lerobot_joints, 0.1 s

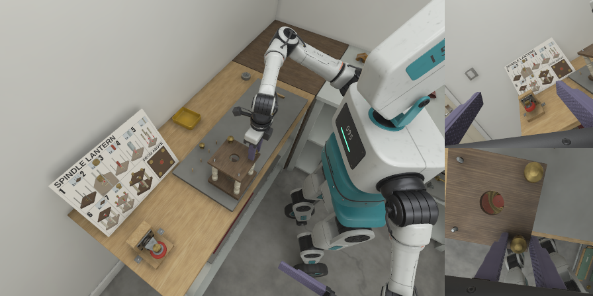R joints 111 23 -102 101 -71 83 107, 417 -58 197, -1 0 -100, -53 -85 0, 38. L joints -10 35 58 116 108 -75 114, 418 418 315, 83 -55 -7, -53 -75 -40, 128. Torso joints 397. Base. Camera 553 500 1012, -1 -58 -82, -100 0 2
{"right_j1.pos": 111.3, "right_j2.pos": 22.7, "right_j3.pos": -101.8, "right_j4.pos": 101.2, "right_j5.pos": -71.0, "right_j6.pos": 83.3, "right_j7.pos": 107.2, "right_grip.pos": 29, "left_j1.pos": -10.3, "left_j2.pos": 34.6, "left_j3.pos": 57.7, "left_j4.pos": 115.9, "left_j5.pos": 108.0, "left_j6.pos": -75.3, "left_j7.pos": 113.7, "left_grip.pos": 100, "t1.pos": 396.7, "forward.pos": 0.0, "left.pos": 0.0, "turn_left.pos": 0.0}

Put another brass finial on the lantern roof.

{"right_j1.pos": 112.7, "right_j2.pos": 23.2, "right_j3.pos": -100.6, "right_j4.pos": 100.9, "right_j5.pos": -69.5, "right_j6.pos": 85.0, "right_j7.pos": 106.7, "right_grip.pos": 29, "left_j1.pos": -10.3, "left_j2.pos": 34.6, "left_j3.pos": 57.7, "left_j4.pos": 115.9, "left_j5.pos": 108.0, "left_j6.pos": -75.3, "left_j7.pos": 113.7, "left_grip.pos": 100, "t1.pos": 396.7, "forward.pos": -0.1, "left.pos": 0.0, "turn_left.pos": 0.0}
